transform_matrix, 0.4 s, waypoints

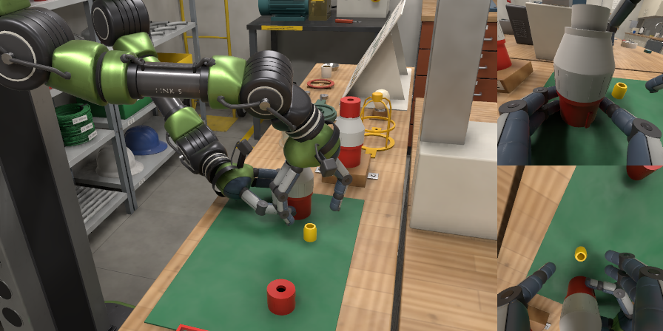R 617 -30 63, 0 0 -100, -78 -63 0, 69, tips 0 -44 146, 12 43 147, -12 42 146. L 561 41 24, 96 7 -26, 7 -100 0, 49, tips 0 33 146, 12 -33 147, -12 -33 146. Camera 789 -666 492, -36 81 -46, 92 38 -5
right matrix: 0.629 -0.777 -0.001 0.617 -0.777 -0.629 0.000 -0.030 -0.001 0.001 -1.000 0.063; gripper: 0.069; thumb: 0.000 -0.044 0.146; index: 0.012 0.043 0.147; middle: -0.012 0.042 0.146
left matrix: 0.257 0.068 0.964 0.561 0.020 -0.998 0.066 0.041 0.966 0.002 -0.258 0.024; gripper: 0.049; thumb: 0.000 0.033 0.146; index: 0.012 -0.033 0.147; middle: -0.012 -0.033 0.146

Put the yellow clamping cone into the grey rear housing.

right matrix: 0.628 -0.778 -0.001 0.617 -0.778 -0.628 -0.005 -0.030 0.003 0.005 -1.000 0.049; gripper: 0.041; thumb: 0.000 -0.028 0.146; index: 0.012 0.028 0.147; middle: -0.012 0.027 0.147
left matrix: 0.259 0.069 0.963 0.561 0.015 -0.998 0.068 0.041 0.966 -0.003 -0.259 0.024; gripper: 0.035; thumb: 0.000 0.011 0.140; index: 0.012 -0.014 0.142; middle: -0.012 -0.013 0.142
